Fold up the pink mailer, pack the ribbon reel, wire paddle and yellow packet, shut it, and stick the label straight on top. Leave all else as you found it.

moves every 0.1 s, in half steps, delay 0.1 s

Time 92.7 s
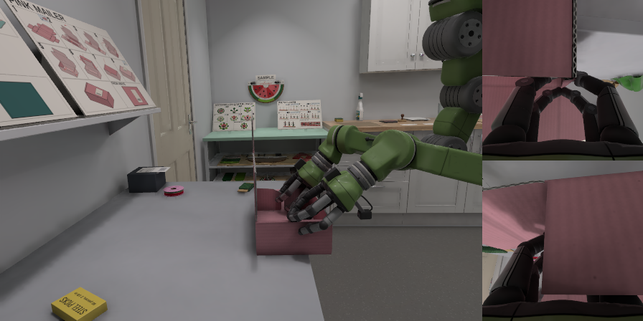C512 R532580462433574506491500400000t519494647i518509646m482504645r482489647e649547468 L532569401420560501499500400003t517513646i518494645m482494646r482503646e650538365

R498488513498498476500t500499499i500501499m500501499r500499499
R496484505496498465500t500498499i500502499m500502499r500498499
R495476498497496458500t500489499i500509500m500510500r500492499
R498472501497496454500t500485500i500515501m500516501r500487500
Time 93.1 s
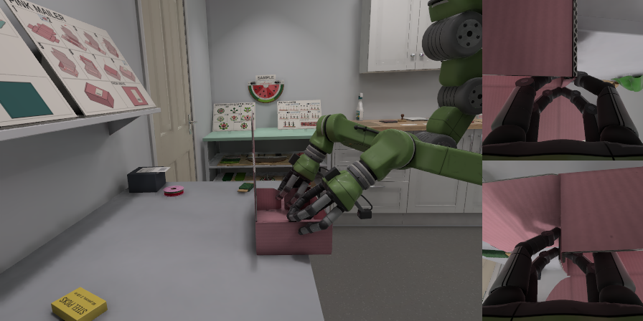C512 R533578464448585503493500400004t519491647i518511645m482506645r482486646e641545467 L532569401420560501499500400003t517513646i518494645m482494646r482503646e650537365

R498460504497496451500t499483500i500519501m500520502r500484500
R496442505497496451500t499483500i500519501m500520501r500482500
R499430519484494456500t500483500i500519500m500520501r500482500
R505432545461492464500i500512500r500489500
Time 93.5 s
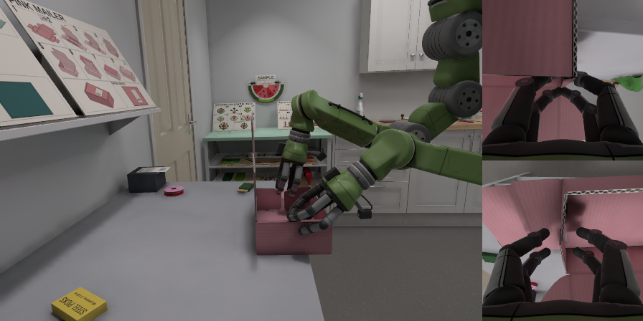C512 R533569464478597500496499400047t518470647i518532647m482528646r482468647e622536467 L532569401420560501499500400003t517513646i518494645m482494646r482503645e650537365

R518454573448494477500t500494500i500505500r500496500
R532486590448500490500i500499500
R544514594456504500500i500499500 L502522499498502497500
R548528592461504504500i500499500 L505522497499504498500
